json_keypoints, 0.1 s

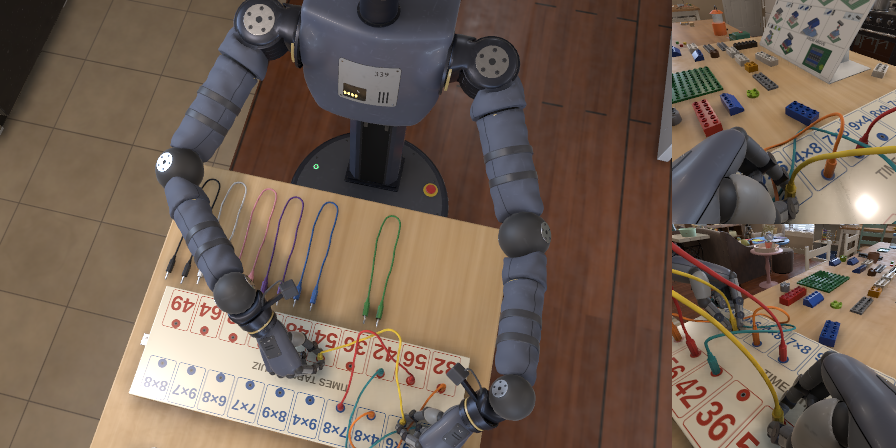R 651 20 54, -21 55 -81, 93 37 0, 0, tips 16 37 123, 16 57 125, 6 45 63, -10 43 56, -22 42 51. L 732 204 55, -16 -57 -81, -96 29 -1, 0, tips 14 -38 124, 17 -57 126, 7 -44 65, -10 -43 57, -21 -41 53. Base. Camera 854 120 1291, -36 -10 -93, -23 97 -1
{"right": {"points": [676.5, -45.6, 151.1, 641.7, 16.8, 54.2, 660.3, 24.1, 54.3], "thumb": [15.5, 36.7, 123.5], "index": [16.0, 56.8, 125.2], "middle": [6.1, 45.3, 62.5], "ring": [-10.5, 42.9, 55.7], "little": [-21.8, 42.2, 51.0]}, "left": {"points": [751.1, 272.4, 151.3, 722.0, 206.9, 54.6, 741.2, 201.2, 54.8], "thumb": [13.6, -37.6, 123.7], "index": [16.8, -57.2, 126.4], "middle": [6.6, -43.7, 65.3], "ring": [-9.8, -43.3, 56.5], "little": [-21.1, -40.6, 52.6]}, "base": [0.0, 0.0, 0.000]}

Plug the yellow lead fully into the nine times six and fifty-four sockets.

{"right": {"points": [678.2, -45.2, 149.9, 643.1, 17.1, 53.0, 661.7, 24.4, 53.0], "thumb": [20.1, 65.3, 109.7], "index": [22.1, 28.1, 111.0], "middle": [6.0, 44.8, 62.7], "ring": [-10.7, 43.2, 55.2], "little": [-20.9, 41.3, 51.7]}, "left": {"points": [751.4, 272.8, 133.4, 721.4, 207.8, 36.6, 740.8, 202.0, 36.6], "thumb": [18.4, -66.6, 110.0], "index": [21.8, -24.5, 109.3], "middle": [6.6, -43.6, 64.4], "ring": [-9.9, -42.9, 56.2], "little": [-21.0, -40.9, 52.1]}, "base": [0.0, 0.0, -0.001]}
